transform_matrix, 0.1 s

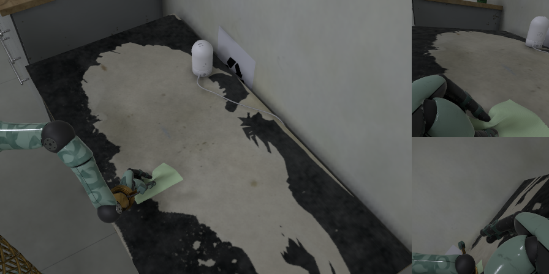R 359 -83 163, -24 96 15, 97 25 -6, 81, tips 13 -10 103, 18 89 104, 3 90 105. L 452 303 12, 57 54 -62, 69 -72 1, 2, tips 13 -28 103, 14 -48 104, 5 -37 56. Camera 754 -357 1051, -14 63 -77, 97 23 1
right matrix: 0.096 0.966 -0.240 0.359 -0.126 0.251 0.960 -0.083 0.987 -0.062 0.146 0.163; gripper: 0.081; thumb: 0.013 -0.010 0.103; index: 0.018 0.089 0.104; middle: 0.003 0.090 0.105
left matrix: 0.446 0.693 0.566 0.452 0.435 -0.721 0.539 0.303 0.782 0.006 -0.623 0.012; gripper: 0.002; thumb: 0.013 -0.028 0.103; index: 0.014 -0.048 0.104; middle: 0.005 -0.037 0.056

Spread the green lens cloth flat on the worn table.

right matrix: 0.095 0.966 -0.240 0.358 -0.125 0.251 0.960 -0.083 0.988 -0.061 0.145 0.163
left matrix: 0.445 0.693 0.566 0.452 0.435 -0.720 0.540 0.303 0.783 0.006 -0.622 0.014; gripper: 0.003; thumb: 0.013 -0.027 0.103
